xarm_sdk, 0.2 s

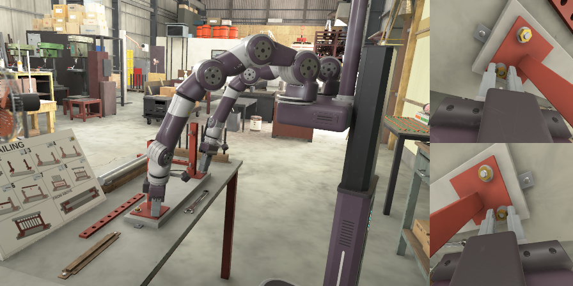R 521 21 48, 11 25 -96, 4 -97 -25, 23. L 401 479 48, 22 -17 -96, 59 -76 27, 22. Base. Camera -258 1204 527, 51 -83 -24, -84 -53 5
right.set_servo_cartesian([520.7, 20.7, 47.9, -165.3, -6.5, 0.5])
right.set_gripper_position(206)
left.set_servo_cartesian([400.5, 478.9, 47.7, 164.4, -4.0, 39.2])
left.set_gripper_position(200)
base.move(0.0, 0.0, 0.0)

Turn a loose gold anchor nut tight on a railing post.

right.set_servo_cartesian([520.9, 20.6, 47.7, -165.3, -6.5, 0.5])
left.set_servo_cartesian([400.8, 478.2, 48.2, 164.2, 3.6, 65.8])
base.move(-0.1, -0.2, 0.0)
